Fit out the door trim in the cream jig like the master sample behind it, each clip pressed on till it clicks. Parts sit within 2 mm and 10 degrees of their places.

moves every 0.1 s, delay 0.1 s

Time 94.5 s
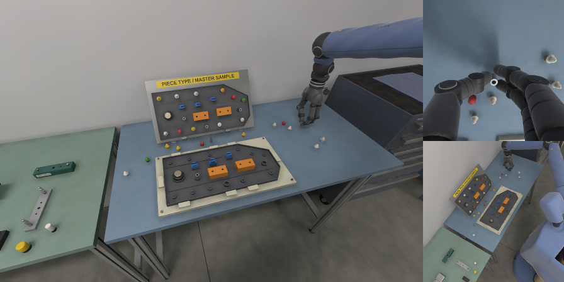C543 R613641441502600493525493404003t500486676i515509677m485515679e636519344 E498543

hold
R499496499
hold
hold
R498491497
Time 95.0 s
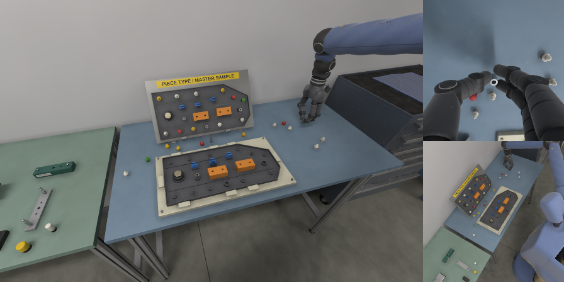C543 R613639441502600493525492404003t500486676i515509677m485515679e636518344 E498543

R495485495
R489482489
R481486480
R473492471e509494490
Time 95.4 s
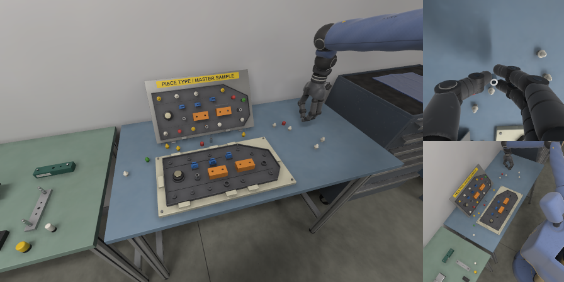C543 R611634438502600493525492404003t500486676i515509677m485515679e639515341 E498543

R466496464e510495490
R461498459
R459498458
R458499456
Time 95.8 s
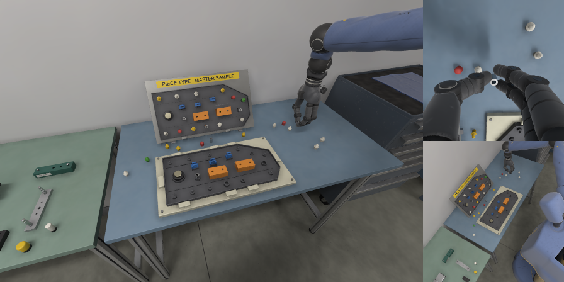C543 R597633424503600493525493404003t500486676i515509677m485515679e644512336 E498543

R458499456
R459499457498500501500e503500497
R458499456e501498498
R458499456e500500500
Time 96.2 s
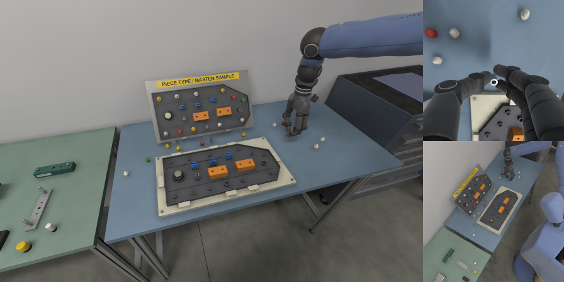C543 R580633406503600493525493404003t500486676i515509677m485515679e646511333 E498543

R459499456e499501501
R460499458e497500503
R461499460
R465498464
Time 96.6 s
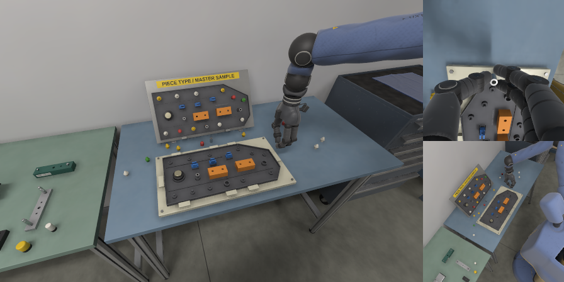C543 R564633389502600493525493404003t500486676i515509677m485515679e644510334 E498543

R471499470
R479502478
R485505484
R491508491
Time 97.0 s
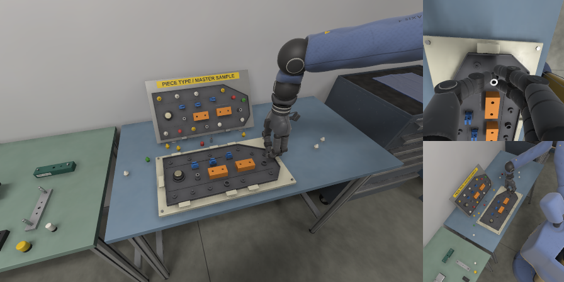C543 R553634378502600493525493404003t500486676i515509677m485515679e642511337 E498543

R496510496
R499508499e500504502
R500504499
R499500499
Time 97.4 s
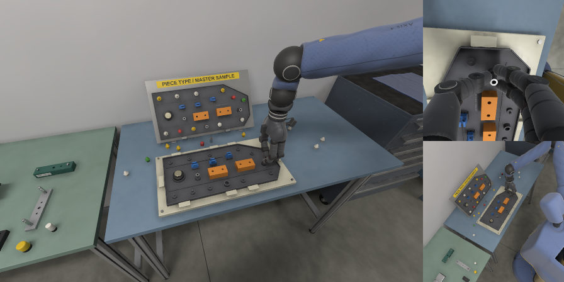C543 R552638376502600492525492404003t500486676i515509677m485515679e642512338 E498543

hold
R499499500
hold
hold
